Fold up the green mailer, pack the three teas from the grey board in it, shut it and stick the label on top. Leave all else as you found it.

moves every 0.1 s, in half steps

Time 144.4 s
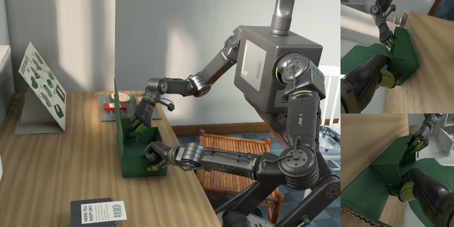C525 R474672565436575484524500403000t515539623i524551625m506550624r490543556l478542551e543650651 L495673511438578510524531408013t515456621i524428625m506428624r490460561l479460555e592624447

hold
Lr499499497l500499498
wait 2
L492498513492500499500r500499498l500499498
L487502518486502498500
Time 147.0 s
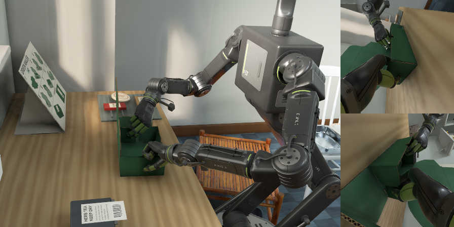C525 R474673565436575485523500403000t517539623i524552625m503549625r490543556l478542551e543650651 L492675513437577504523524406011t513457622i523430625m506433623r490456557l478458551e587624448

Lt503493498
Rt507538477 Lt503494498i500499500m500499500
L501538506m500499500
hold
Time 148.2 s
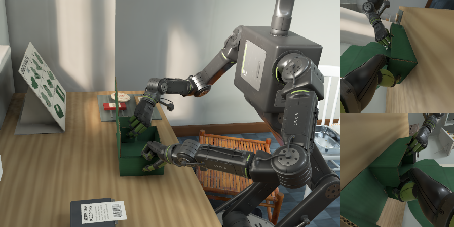C525 R473672565435575485523500403000t516539623i523552626m505549625r490543556l478542551e543650651 L492675512437577504523524406009t515455622i523430625m506431624r490457557l478458550e587624448

Rt500499500i500502500m498501500 L495496505500506490500t500502500i500498500m500498500
Rt500497500i501503500m499503500 Lt500502500i500499500m500497500
Rt500494500i500507500m498509500r500499501l500500501 L497494508i500502500
Rt500481500i500522500m499522500r500498504l501498503 L498486512i500505500m500502500
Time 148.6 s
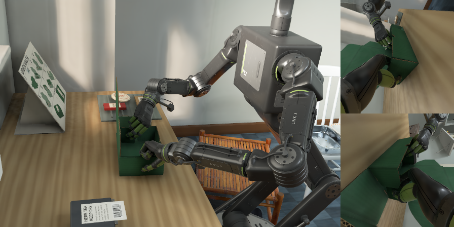C525 R473673565436575485523500403004t516535624i523556626m503553625r490543556l478542551e543650651 L491675513441580506521523405014t515458623i523430625m506429624r490457556l478458550e585624448

Rt500480500i500519499m501521500l501497504 L500470514500500498500m500506500
Rt499487500i500512499m503514500r500499506l500499503 L503450509500502490500t500499499
R504488503500500498500t499498500m503505500l500500502 L502440502502504480500
R507464507499502492500m502501500l500500502 L500440502503506472500m500502499
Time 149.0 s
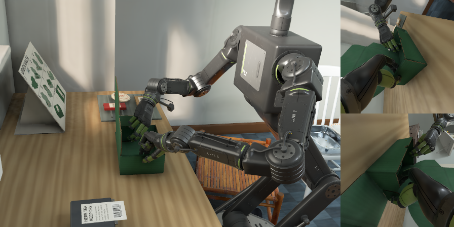C525 R474672565436576485523500403041t515518624i523574625m505573625r490541562l478540555e543650651 L491666514447585507522521405009t515458622i523434625m506434625r490457556l478458550e582620447

R508444510498506487500i500499500r500500502 L499450504506508469500
R510440512497506483500m501500500r500500502l501500502 L498464512510508467500t500507501r500501502l500501501
R509448516497504481500r500500502 L494476521514508468500t500512502i501499500m500499501r500502504l500501503
R509456520500502478500r500500502l501500502 L491484529516508468500t500513502m500498501r500501503l501502506
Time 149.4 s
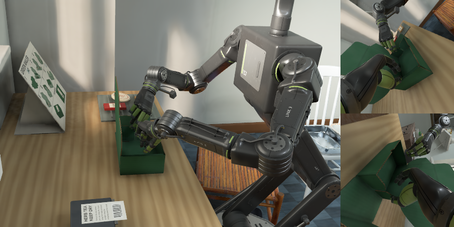C525 R476661568445582486520496402038t515520624i523573625m506574625r490541564l478540557e539646652 L491658517469594516521523405014t515463623i523434625m506435624r490458558l478459552e574617450

R506464523501502474500 L488488534516508468500t500509501m500498501r500501506l500501504
R501470529499502471500r500499501 L486490542515508470500t500506501e445502537
R498474534500502467500l500500501 L485494550514508476500r500501505l500500502e449502538
R497478540500502465500 L489508553509504485500
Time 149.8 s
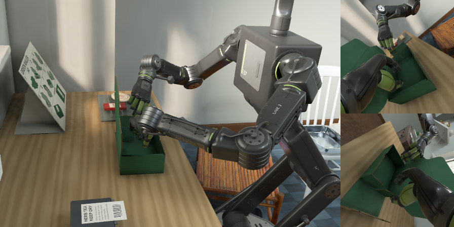C525 R477655574464592486517492402038t515520624i523573625m506574625r490540566l479539559e533641654 L489656527491595528521530407025t515473624i524433625m506433625r490459564l478460556e562618457

R496482544502500464500 L491526551
R496490546504498464500 L494552546502500500500r500500501l500500502
R495500548506498467500 L498572534
R495518552510498469500 L499570516
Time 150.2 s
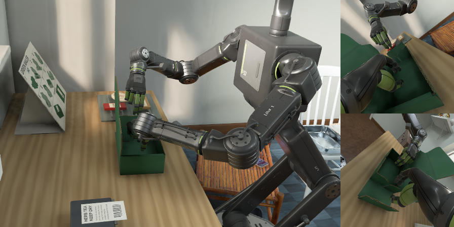C525 R477654584489599488515490402038t515520624i523573625m506574625r490540566l478539559e529636655 L487667536494595530521531407025t515474624i524433625m506433625r490460566l478460558e558624465

R495528548511498473500 L501558504l501500501
R497518528507498483500 L502548500
L502540498l501501501
L502532498
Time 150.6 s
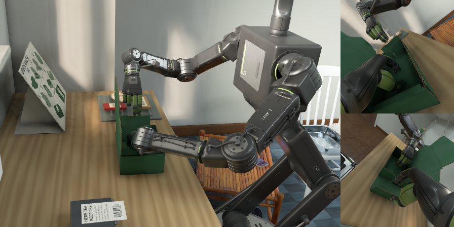C525 R476658590503600493515492401038t515520624i523573625m506574625r490540566l478539559e527634655 L487678537494595531521531407024t515472624i524433625m506433625r490460566l479460559e559629468

L504528499e499506508
L506534501t499503501
L506536503t499506502
L507536507t498508503
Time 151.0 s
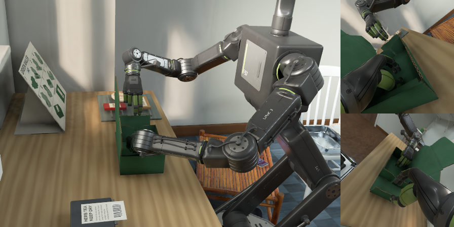C525 R477657590502600493515493401038t515520624i523573625m506574625r490540566l478539559e527634655 L486679536493595530521531407018t517467622i524433625m506433625r490460566l479461560e559628468

L506534509t497511503
Lt496513503
Lt496514504
Lt495515504
Lt495516504
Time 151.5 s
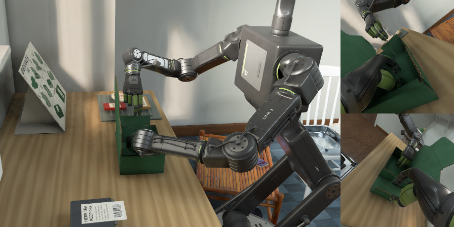C525 R477657590502600493515493401038t515520624i523573625m506574625r490540566l478539559e527634655 L486679536493595530521531407019t517468622i524433625m506433625r490460566l479461560e558628469

R498502502 Lt495517503
R496502501 Lt495518503
Lt494519503
Lt494519503
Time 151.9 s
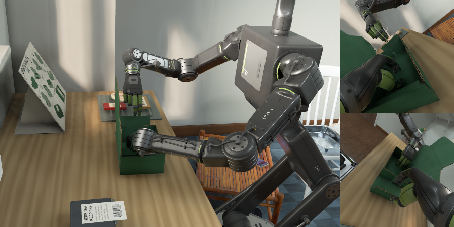C525 R477658590502600493515493401038t515520624i523573625m506574625r490540566l478539559e527634655 L486678536493595530521531407021t517469623i524433625m506433625r490460566l479461560e558628469

Lt494520503
Lt494520502
L506536503t493521502
L506534503t493521502
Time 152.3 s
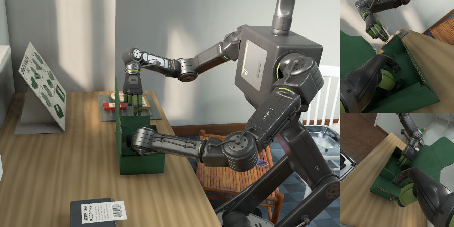C525 R477658590502600493515493401038t515520624i523573625m506574625r490540566l478539559e527634655 L486678537493595530521531407023t516471624i524433625m506433625r490460566l479461560e558628469

L506532501t493521502
Lt493521501
Lt493521501
hold
Rt500502500i500499500m500497500
R493512505t500504500i500496500m500495500
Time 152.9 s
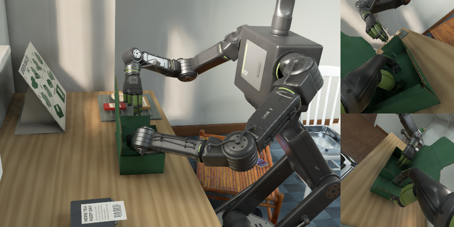C525 R476658591502600493515493401038t515520624i523573625m506573625r490540566l478539559e527634655 L487678537493595530521531407025t515473624i524433625m506433625r490460566l479461560e558628469

R488530510500498500500m500495500
R488538510t500504500i500496500m500495500
R493538505t500503500i500496500m500495500 Lt494521500
R496538501t500503500i500496500m500495500
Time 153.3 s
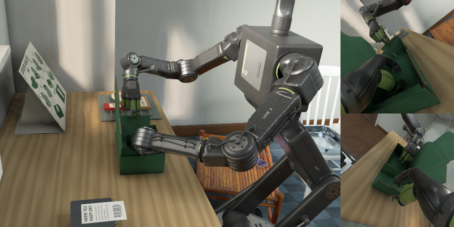C525 R475665592502600493516493402027t515525624i523568625m506566625r490540566l478539559e528636655 L487678537493595530521531407025t515473624i524433625m506433625r490460566l479461560e558628469

R498534498t500503500i500496500m500495500
R498522498t500504500i500496500m500495500
R500510498t500504500i500496500m500495500 Lt494520502
Rt500504500i500496500m500495500
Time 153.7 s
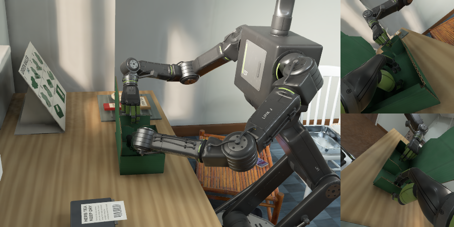C525 R475670592502600493516493402018t515529624i523563625m506560626r490540566l478539559e529637654 L487678537493595530521531407025t515473623i524433625m506433625r490460566l479461560e558628469

Rt500504500i500496500m500494500
Rt500504500i500496500m500494500
Rt500504500i500496500m500494499 Lt494519502
Rt500504500i500496500
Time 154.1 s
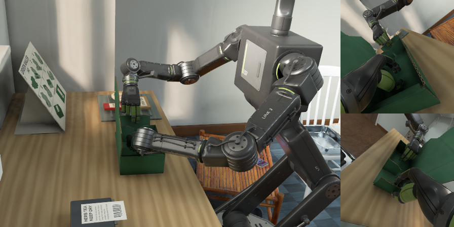C525 R475670592502600493516493402008t515533624i523559625m506554626r490540566l478539559e529637654 L487678537493595530521531407025t515473623i524433625m506433625r490460566l479461560e558628469

Rt500504500i500495500m500497500
Rt500504500i500495500
Rt500499500i500495500m500501500 Lt494519503
Rt501511496i499496498m499494497r500500499
